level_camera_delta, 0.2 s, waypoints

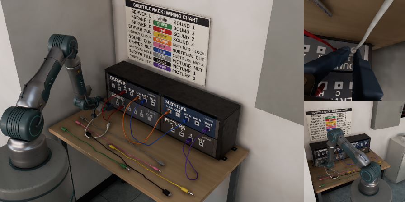R -262 1104 1765, 45 54 71, -78 -16 61, 13. Base. Camera 1170, 0 52 85, 100 1 0

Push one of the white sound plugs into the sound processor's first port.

R500500500500500500490
